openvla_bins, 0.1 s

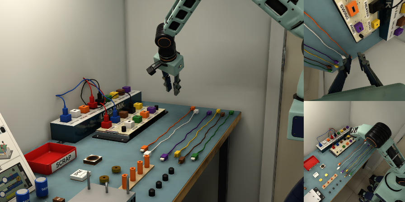R 82 -50 1516, 13 61 78, -79 -41 46, 26. Base. Camera 479, -1 -96 -27

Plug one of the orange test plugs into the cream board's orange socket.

140 139 140 129 126 108 48 128 128 128
